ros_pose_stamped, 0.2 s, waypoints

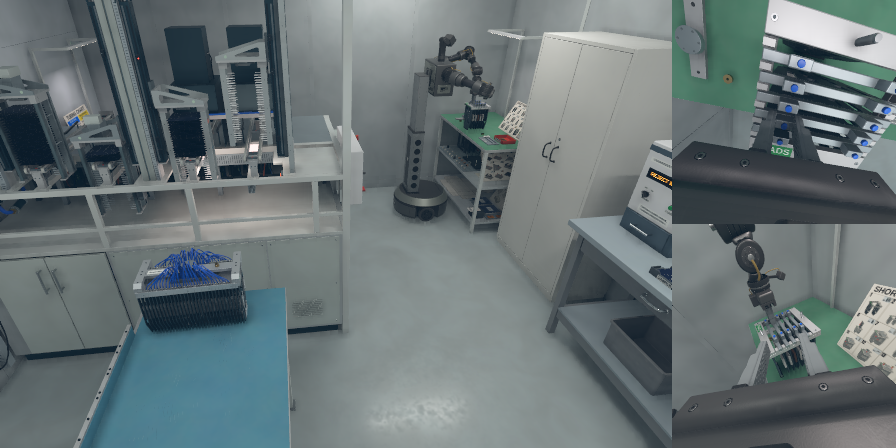R 440 -153 382, 30 91 -29, 95 -32 0, 42. L 472 131 252, 0 0 -100, 2 -100 0, 23. Base. Camera -1268 -3736 1252, 8 86 -51, 99 -10 -1
right_pose: {position: {x: 0.4404, y: -0.1528, z: 0.3822}, orientation: {x: -0.651, y: -0.471, z: -0.483, w: 0.347}}
right_gripper: {position: 0.0415}
left_pose: {position: {x: 0.4723, y: 0.1314, z: 0.2516}, orientation: {x: 1.000, y: 0.008, z: 0.000, w: 0.001}}
left_gripper: {position: 0.0233}
base: {forward: 0.0000, left: 0.0000, turn_left: 0.000}

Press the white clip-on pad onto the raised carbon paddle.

right_pose: {position: {x: 0.4402, y: -0.1529, z: 0.3821}, orientation: {x: -0.651, y: -0.471, z: -0.483, w: 0.347}}
left_pose: {position: {x: 0.4724, y: 0.1314, z: 0.2509}, orientation: {x: 1.000, y: 0.009, z: 0.001, w: 0.003}}
left_gripper: {position: 0.0000}
base: {forward: 0.0001, left: 0.0000, turn_left: 0.000}
